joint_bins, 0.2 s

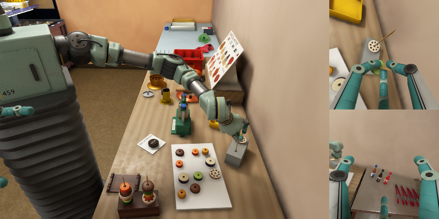R joints 47 20 -23 136 70 -83 140, 499 -8 506, 63 77 -7, 76 -63 -14, 142, tips 0 -82 147, 71 41 147, -71 41 147. L joints 45 68 -54 74 65 -98 -64, 446 720 170, 3 66 -75, 22 73 65, 14, tips 0 14 147, 13 -9 148, -12 -9 148. Torso joints 479. Base. Camera 886 129 764, -73 38 -57, 48 88 -2

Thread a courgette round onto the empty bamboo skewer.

128 128 128 128 128 128 128 255 128 128 128 128 128 128 128 128 128 128 128 128 127 127 129 128 72 128 128 128 128 129 128 128 128 128 128 128 128 128
